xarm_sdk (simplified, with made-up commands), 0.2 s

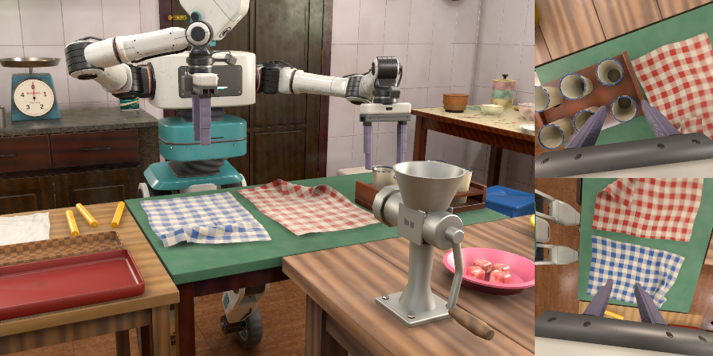R 451 -123 962, 0 0 -100, 100 0 0, 50. L 571 355 878, 12 -2 -99, -18 -98 0, 81. Base. Camera 1796 -519 1240, -89 38 -26, 39 92 1
right.set_servo_cartesian([451.0, -123.3, 962.2, -179.9, 0.1, 89.8])
right.set_gripper_position(332)
left.set_servo_cartesian([571.1, 355.2, 877.9, 180.0, -7.2, -10.2])
left.set_gripper_position(536)
base.move(0.0, 0.0, 0.0)

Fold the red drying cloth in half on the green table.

right.set_servo_cartesian([450.7, -123.5, 962.0, -179.9, 0.1, 89.8])
left.set_servo_cartesian([566.7, 348.9, 906.9, 180.2, -6.6, -15.2])
left.set_gripper_position(396)
